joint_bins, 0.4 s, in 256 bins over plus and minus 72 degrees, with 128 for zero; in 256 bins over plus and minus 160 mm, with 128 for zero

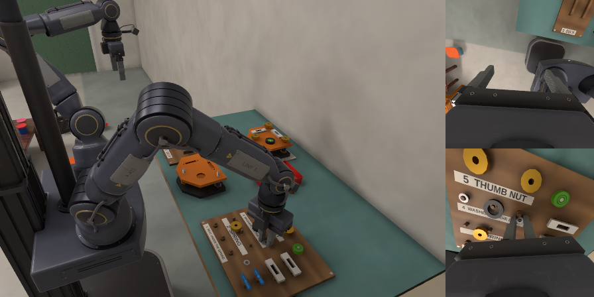R joints 22 28 5 98 -28 52 -24, 451 -367 13, 0 0 -100, 39 -92 0, 15. L joints -3 -28 -12 104 -26 99 -7, 203 381 276, 0 0 -100, 10 -100 0, 110. Torso joints 429. Base. Camera 107 -821 663, 35 77 -54, 91 -40 2

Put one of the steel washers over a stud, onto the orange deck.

122 120 130 128 130 139 131 23 128 128 128 128 128 128 128 255 128 128 128 128
